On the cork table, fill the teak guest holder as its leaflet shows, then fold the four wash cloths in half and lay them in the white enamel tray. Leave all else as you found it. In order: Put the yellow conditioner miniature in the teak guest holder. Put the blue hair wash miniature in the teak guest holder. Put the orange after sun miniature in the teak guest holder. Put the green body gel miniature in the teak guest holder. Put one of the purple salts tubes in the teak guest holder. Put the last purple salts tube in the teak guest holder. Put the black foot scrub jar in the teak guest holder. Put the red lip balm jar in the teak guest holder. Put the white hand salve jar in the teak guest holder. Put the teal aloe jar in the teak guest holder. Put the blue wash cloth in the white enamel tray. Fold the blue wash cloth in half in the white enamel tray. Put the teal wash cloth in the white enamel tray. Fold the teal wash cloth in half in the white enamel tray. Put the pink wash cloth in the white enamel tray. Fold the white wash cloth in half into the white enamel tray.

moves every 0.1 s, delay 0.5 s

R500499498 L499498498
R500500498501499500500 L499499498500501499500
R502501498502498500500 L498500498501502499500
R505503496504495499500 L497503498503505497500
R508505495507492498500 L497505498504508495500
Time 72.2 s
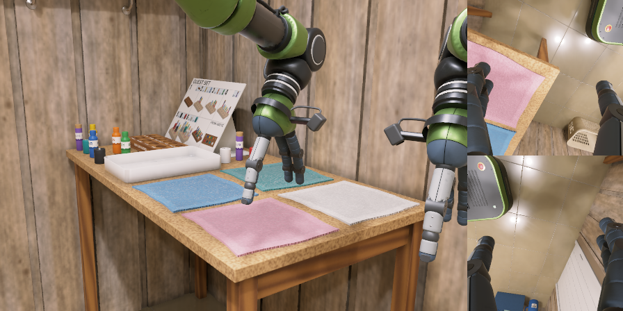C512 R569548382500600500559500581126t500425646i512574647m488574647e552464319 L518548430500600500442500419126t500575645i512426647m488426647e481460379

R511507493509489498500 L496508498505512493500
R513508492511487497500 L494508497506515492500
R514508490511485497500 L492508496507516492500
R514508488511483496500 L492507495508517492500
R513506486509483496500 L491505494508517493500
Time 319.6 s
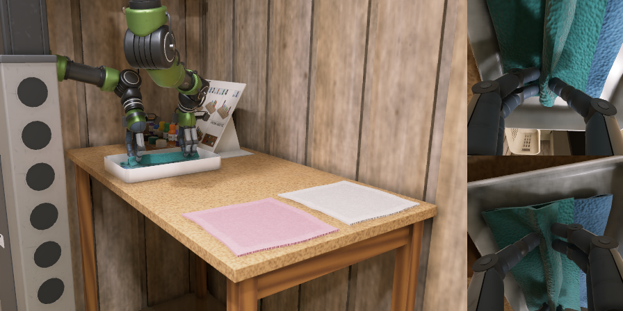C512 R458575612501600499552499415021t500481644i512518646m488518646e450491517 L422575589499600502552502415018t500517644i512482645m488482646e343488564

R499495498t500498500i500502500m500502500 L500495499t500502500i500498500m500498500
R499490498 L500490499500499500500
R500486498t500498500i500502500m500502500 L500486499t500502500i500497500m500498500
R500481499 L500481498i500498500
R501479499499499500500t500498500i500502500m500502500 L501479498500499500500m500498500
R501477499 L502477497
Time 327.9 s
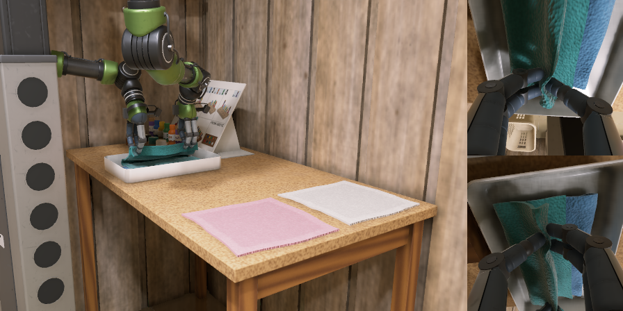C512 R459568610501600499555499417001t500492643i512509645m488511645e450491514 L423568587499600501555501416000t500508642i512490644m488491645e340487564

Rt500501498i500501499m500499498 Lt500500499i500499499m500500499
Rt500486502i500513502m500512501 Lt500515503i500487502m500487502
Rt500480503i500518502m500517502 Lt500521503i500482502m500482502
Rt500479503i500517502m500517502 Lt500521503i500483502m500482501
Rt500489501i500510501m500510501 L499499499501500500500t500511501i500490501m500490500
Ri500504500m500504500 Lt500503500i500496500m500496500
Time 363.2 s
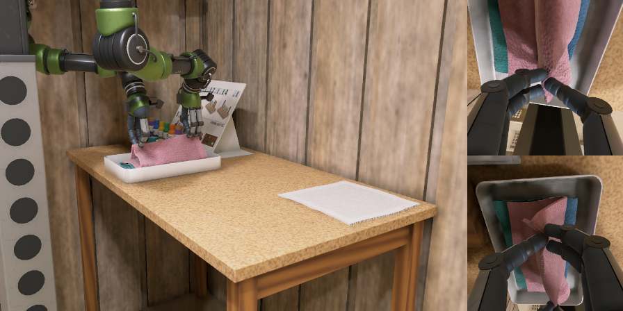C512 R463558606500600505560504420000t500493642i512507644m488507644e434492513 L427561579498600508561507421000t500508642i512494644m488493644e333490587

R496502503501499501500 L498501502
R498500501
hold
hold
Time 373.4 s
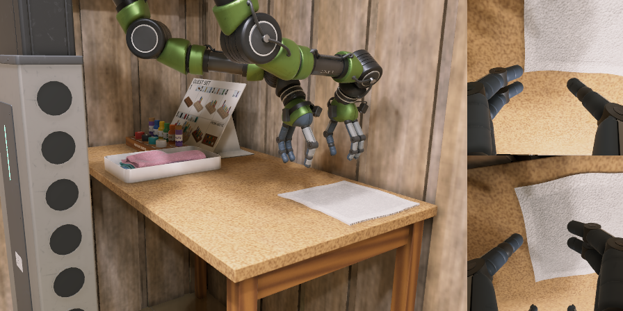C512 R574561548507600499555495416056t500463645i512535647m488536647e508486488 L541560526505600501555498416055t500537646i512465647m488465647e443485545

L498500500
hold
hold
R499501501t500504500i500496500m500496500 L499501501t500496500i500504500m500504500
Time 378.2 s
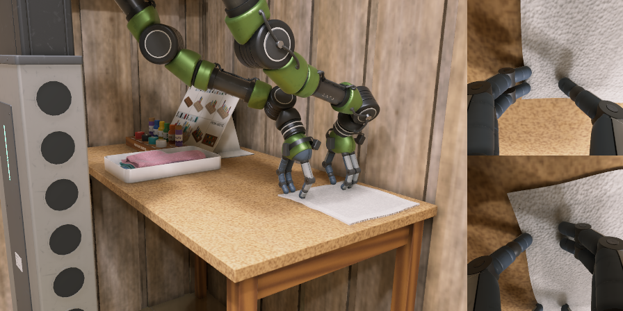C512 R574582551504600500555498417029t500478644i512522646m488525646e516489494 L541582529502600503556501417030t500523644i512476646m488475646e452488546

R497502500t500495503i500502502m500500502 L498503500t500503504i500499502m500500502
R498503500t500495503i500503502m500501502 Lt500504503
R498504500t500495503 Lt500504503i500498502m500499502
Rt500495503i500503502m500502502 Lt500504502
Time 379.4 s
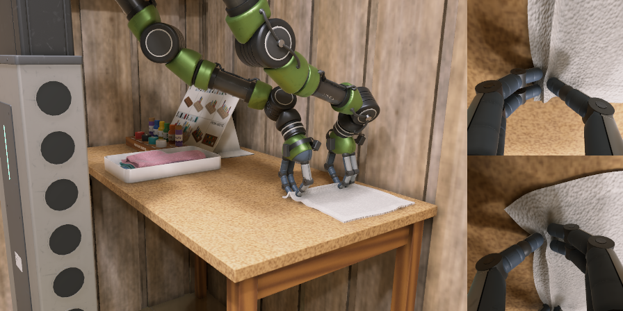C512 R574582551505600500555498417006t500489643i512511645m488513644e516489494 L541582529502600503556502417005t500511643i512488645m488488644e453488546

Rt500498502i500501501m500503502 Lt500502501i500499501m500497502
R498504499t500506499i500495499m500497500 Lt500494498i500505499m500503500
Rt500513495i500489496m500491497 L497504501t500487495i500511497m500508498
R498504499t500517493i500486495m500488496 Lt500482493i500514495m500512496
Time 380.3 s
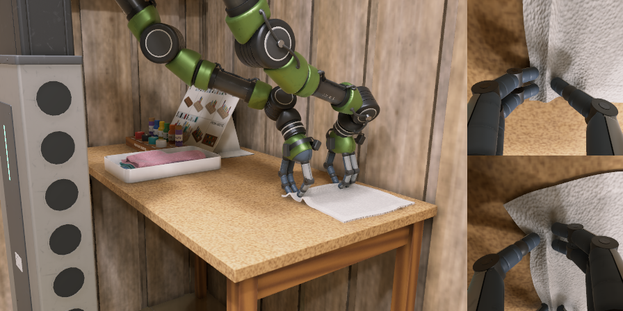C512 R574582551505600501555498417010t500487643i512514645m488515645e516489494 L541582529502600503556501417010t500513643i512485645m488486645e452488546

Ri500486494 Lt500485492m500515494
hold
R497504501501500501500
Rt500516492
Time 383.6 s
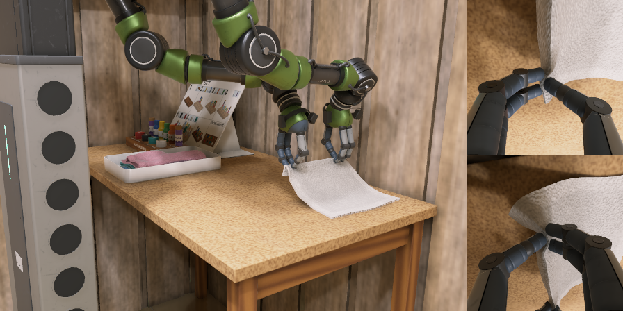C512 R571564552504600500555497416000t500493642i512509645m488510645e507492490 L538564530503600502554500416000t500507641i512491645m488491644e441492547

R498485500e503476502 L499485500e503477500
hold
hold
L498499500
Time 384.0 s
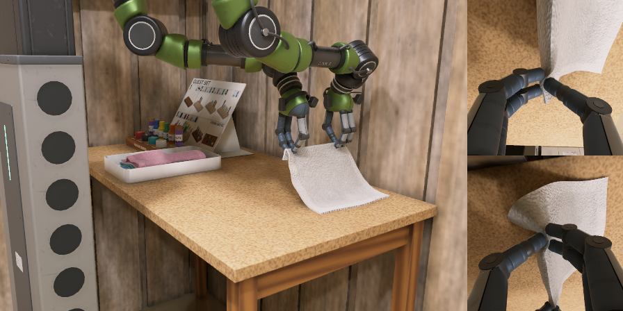C512 R571552552505600500555497416000t500493642i512509645m488510645e507483490 L538552530503600502554500416000t500507641i512491645m488491644e441483547

hold
hold
hold
R497495501 L496496501
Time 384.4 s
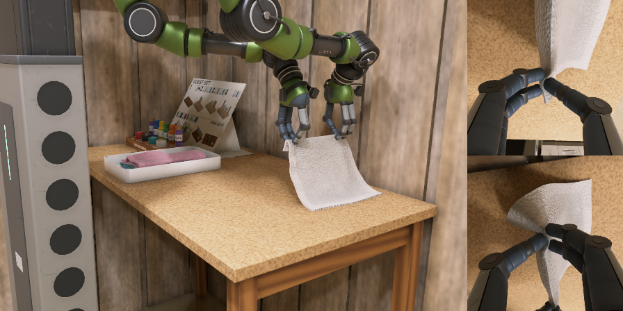C512 R571548552504600500555497416000t500493642i512509645m488510645e508475490 L538548530503600502554500416000t500507641i512491645m488491644e442475547

R495491502 L494491502
R491482504500501500500 L490483504
R487475505500501501500 L486475505
R483467507 L482469506500500501500
R480464507500500501500 L479464507
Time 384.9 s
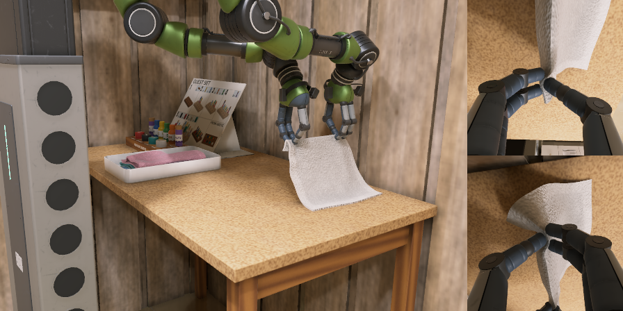C512 R571548552504600500555497416000t500493642i512509645m488510645e507475490 L538547530503600502554500416000t500507641i512491645m488491644e442475547

R477462507500500501500 L476463507500500502500
R474463506 L473464506
R470467505 L469468505
R466471503499500501500 L465472503
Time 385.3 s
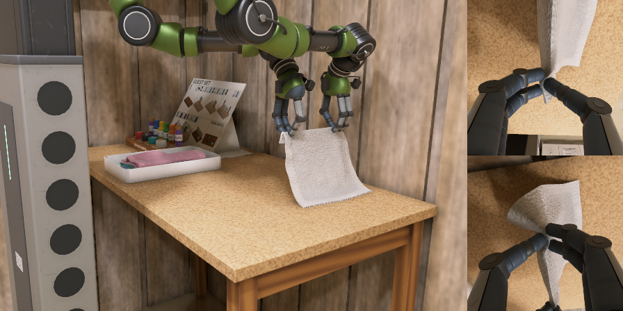C512 R568541553504600500554498416000t500493642i512509645m488510645e505477489 L535541531503600502554500416000t500507641i512491645m488491644e438477547

R462475501 L461476501500500501500
R459478500499500501500 L459479499500500502500
R458481499 L458482498
R458483497500500502500 L458483497
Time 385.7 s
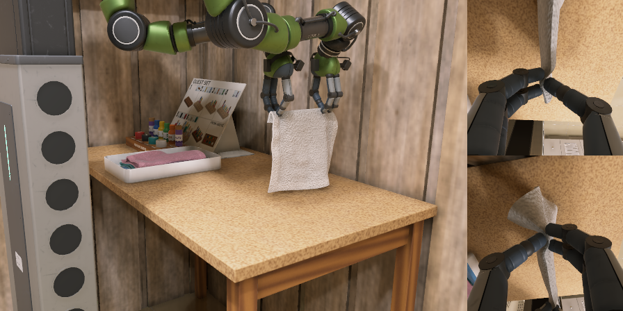C512 R561530555503600500554498416000t500493642i512509645m488510645e500479488 L528530533502600501554500416000t500507641i512491645m488491644e431480548

R458485494 L458485494
R458486491 L458487490
R459489486 L458490485
R460491482 L459492482
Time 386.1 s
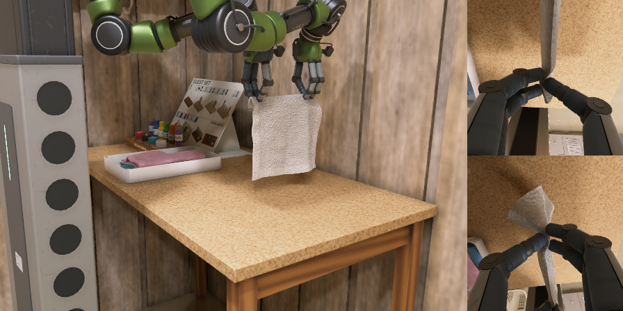C512 R549521555503600499554498416000t500493642i512509645m488510645e493481485 L515521534501600501554501416000t500507641i512491645m488491644e420483548

R464494481 L463494481499501501500
R469495483499501500500 L469495483
R475497486 L475496486
R481497489 L481497489
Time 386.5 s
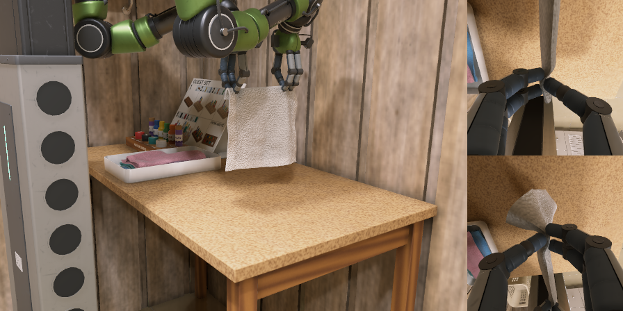C512 R532514553501600499554498416000t500493642i512509645m488510645e485484480 L498515531500600501554501416000t500507641i512491645m488491644e408485548

R487498492 L486498492
R491499494 L490499494
hold
hold
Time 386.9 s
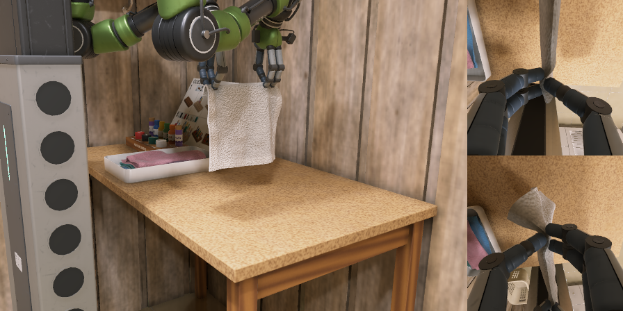C512 R521512547501600499554498416000t500493642i512509645m488510645e477485471 L487513525500600501554501416000t500507641i512491645m488491644e397486549

hold
R499499500
hold
hold
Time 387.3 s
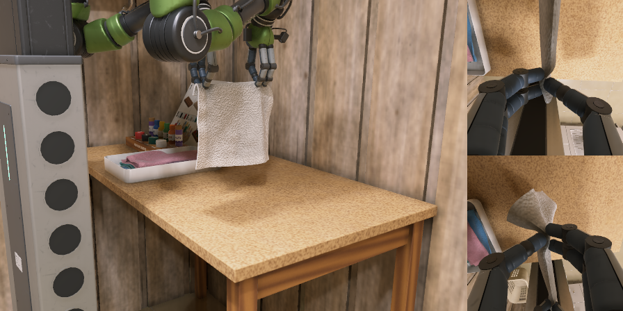C512 R515512543501600498553498415000t500493642i512509645m488510645e473486467 L481512522500600501554501416000t500507641i512491645m488491644e392486550

B500506501
B499518502
B499531503
B498542504
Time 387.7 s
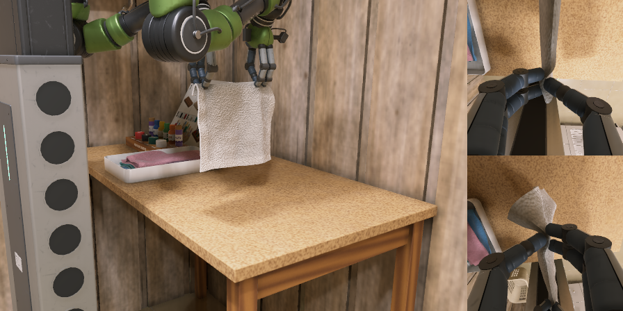C512 R515512543501600498553498415000t500493642i512509645m488510645e473486467 L481512522499600501554501416000t500507641i512491645m488491644e392486550

B498552505
R496499503500500500500 B497558505
B497561505
B497560506
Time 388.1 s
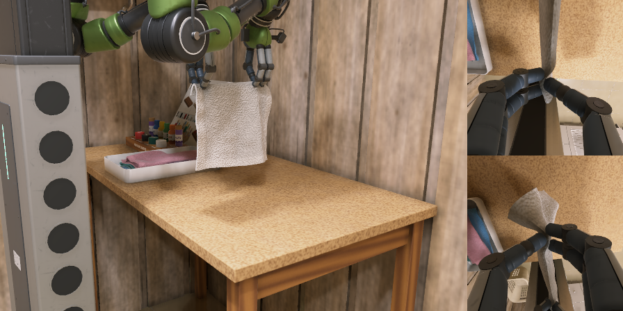C512 R513512546500600498554498416000t500493642i512509645m488510645e471486469 L479512524499600501554502416000t500507641i512491645m488491644e390486552

B497557506
B498551505
B498544504
B499534503
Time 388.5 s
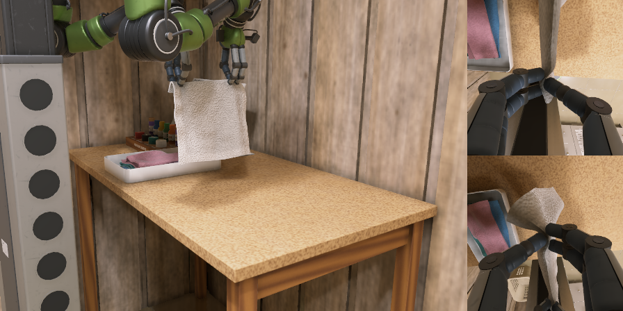C512 R495512565501600498555498417000t500493642i512509645m488510645e457486485 L461512543500600500555501417000t500507641i512491645m488491644e374485566

B499521502
B500509501
hold
hold
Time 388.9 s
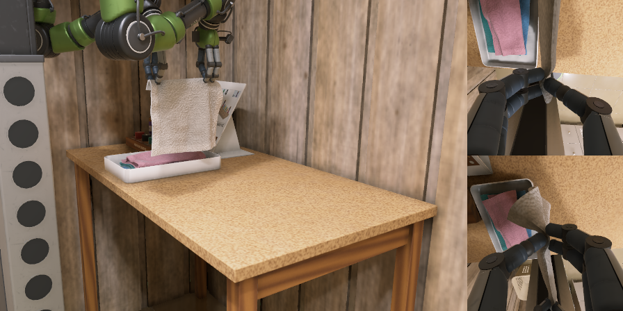C512 R477512583501600498556498417000t500493642i512509645m488510645e439486503 L444512560500600500556500417000t500507641i512491645m488491644e356486583

hold
hold
hold
hold
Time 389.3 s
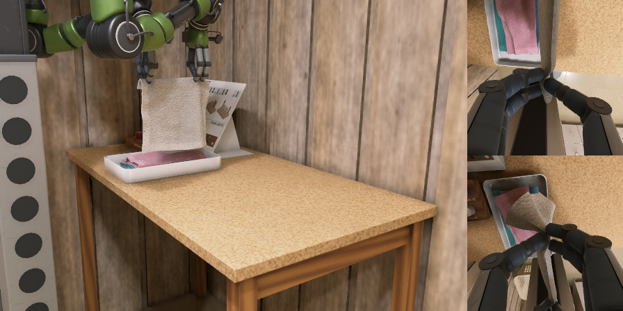C512 R471512589501600498557498418000t500493642i512509645m488510645e432486511 L438512566500600500557500418000t500507641i512491645m488491644e349486590

hold
hold
hold
hold
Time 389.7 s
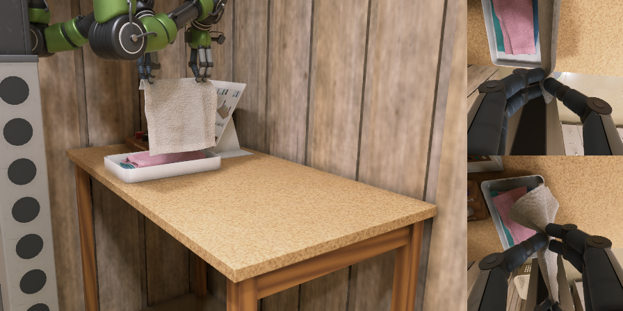C512 R472512588500600499557499418000t500493642i512509645m488510645e432486510 L439512565499600501557501418000t500507641i512491645m488491644e349486590

hold
hold
hold
hold
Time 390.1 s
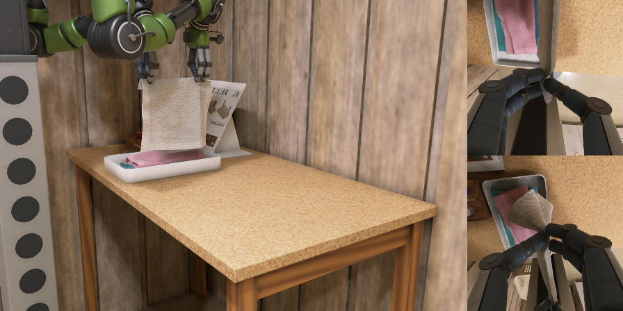C512 R471512589501600498557498418000t500493642i512509645m488510645e432486511 L438512566499600500557501418000t500507641i512491645m488491644e348486590

hold
hold
hold
hold
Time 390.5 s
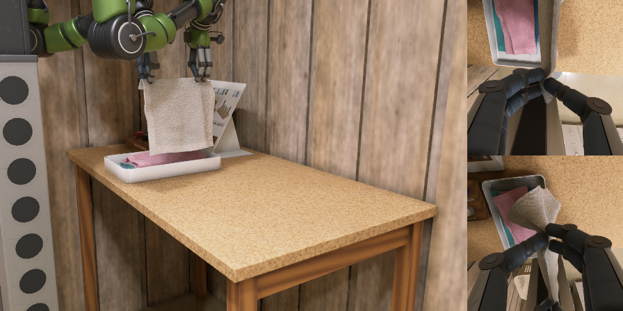C512 R472512588501600498557498418000t500493642i512509645m488510645e432486511 L439512566499600501557501418000t500507641i512491645m488491644e348486590

hold
hold
hold
hold
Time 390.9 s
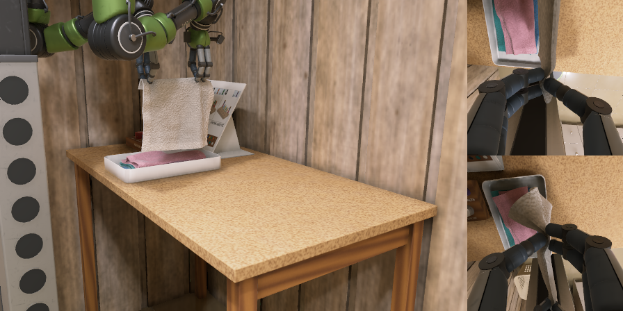C512 R472512588501600498557498418000t500493642i512509645m488510645e432486511 L439512566499600501557501418000t500507641i512491645m488491644e348486590

hold
hold
hold
hold
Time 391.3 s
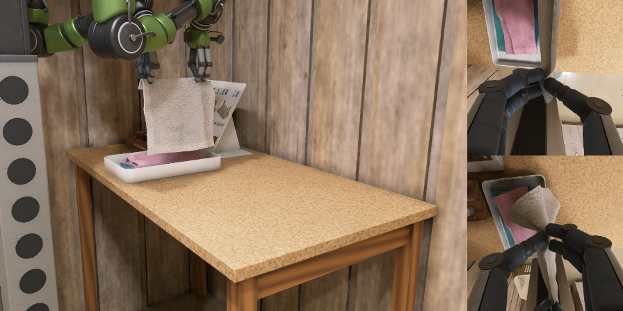C512 R472512588501600498557498418000t500493642i512509645m488510645e432486511 L439512566499600501557501418000t500507641i512491645m488491644e348486590

hold
hold
hold
hold
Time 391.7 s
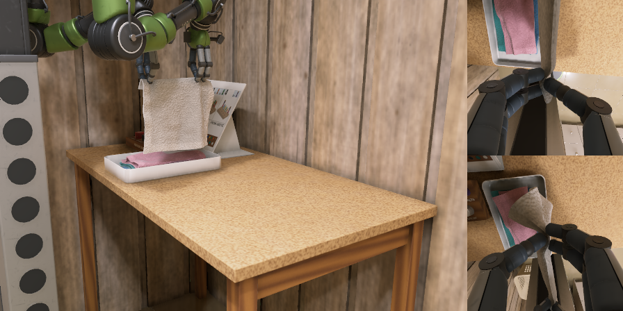C512 R472512588501600498557498418000t500493642i512509645m488510645e432486511 L439512566499600501557501418000t500507641i512491645m488491644e348486590

hold
hold
hold
hold
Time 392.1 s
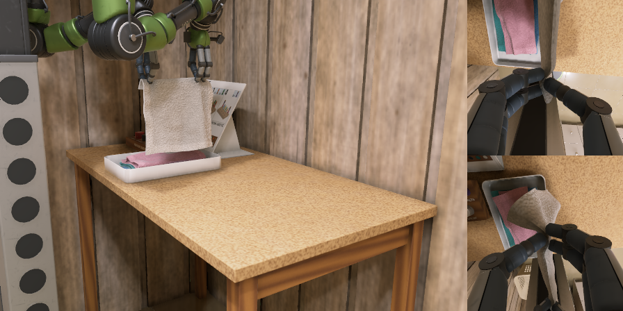C512 R472512588501600498557498418000t500493642i512509645m488510645e432486511 L439512566499600501557501418000t500507641i512491645m488491644e348486590

hold
hold
hold
hold
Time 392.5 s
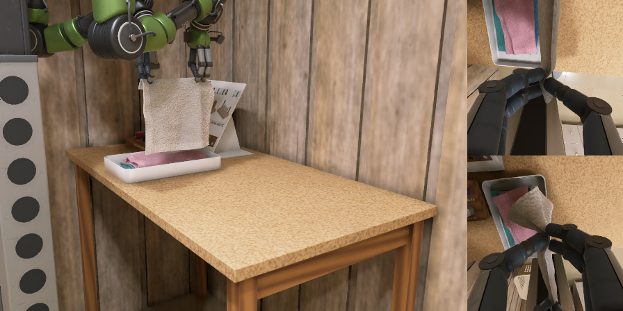C512 R472512588501600498557498418000t500493642i512509645m488510645e432486511 L439512566499600501557501418000t500507641i512491645m488491644e348486590

hold
hold
hold
hold
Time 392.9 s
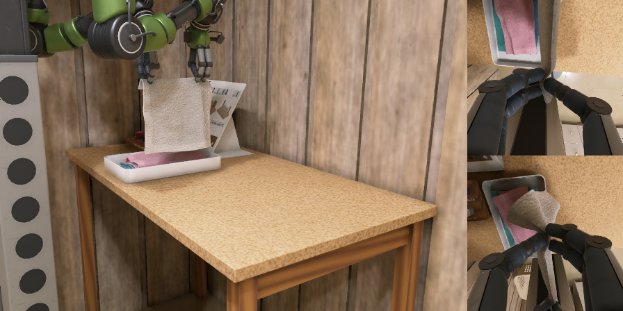C512 R472512588501600498557498418000t500493642i512509645m488510645e432486511 L439512566499600501557501418000t500507641i512491645m488491644e348486590

hold
hold
hold
hold
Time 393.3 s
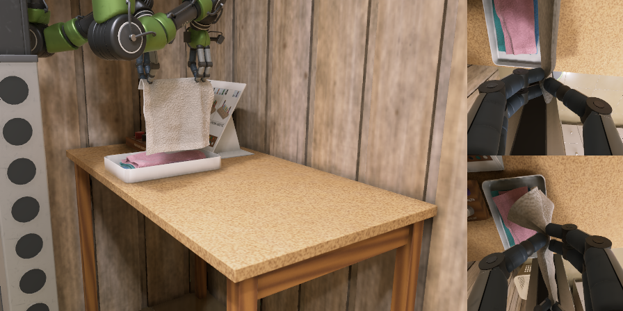C512 R472512588501600498557498418000t500493642i512509645m488510645e432486511 L439512566499600501557501418000t500507641i512491645m488491644e348486590

hold
hold
hold
hold
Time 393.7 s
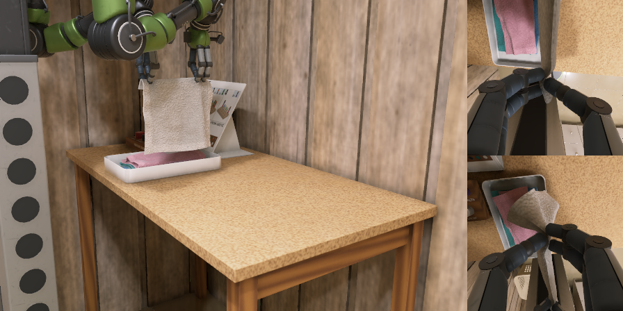C512 R472512588501600498557498418000t500493642i512509645m488510645e432486511 L439512566499600501557501418000t500507641i512491645m488491644e348486590

hold
hold
R498500501 L498500501
R496500503 L496500503
